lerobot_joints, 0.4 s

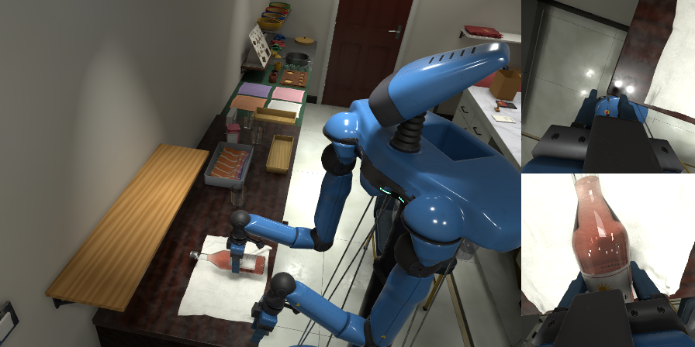R joints 17 -6 116 0 -110 8, 379 -309 49, 0 0 -100, -43 -90 0, 75. L joints -33 -3 121 -10 -103 10, 415 43 106, 31 0 -95, -32 -94 -10, 40. Torso joints 789. Base. Camera 706 730 1247, -29 -77 -57, -95 30 7
{"right_j1.pos": 17.3, "right_j2.pos": -5.8, "right_j3.pos": 115.9, "right_j4.pos": 0.1, "right_j5.pos": -109.8, "right_j6.pos": 8.5, "right_grip.pos": 79, "left_j1.pos": -32.9, "left_j2.pos": -2.8, "left_j3.pos": 121.4, "left_j4.pos": -9.8, "left_j5.pos": -103.1, "left_j6.pos": 9.8, "left_grip.pos": 42, "t1.pos": 789.1, "forward.pos": 0.0, "left.pos": 0.0, "turn_left.pos": 0.0}

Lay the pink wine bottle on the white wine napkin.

{"right_j1.pos": 17.0, "right_j2.pos": -6.0, "right_j3.pos": 116.1, "right_j4.pos": 0.1, "right_j5.pos": -109.7, "right_j6.pos": 8.7, "right_grip.pos": 69, "left_j1.pos": -32.8, "left_j2.pos": -3.0, "left_j3.pos": 121.6, "left_j4.pos": -9.8, "left_j5.pos": -103.0, "left_j6.pos": 9.8, "left_grip.pos": 42, "t1.pos": 789.6, "forward.pos": 0.0, "left.pos": 0.0, "turn_left.pos": 0.0}
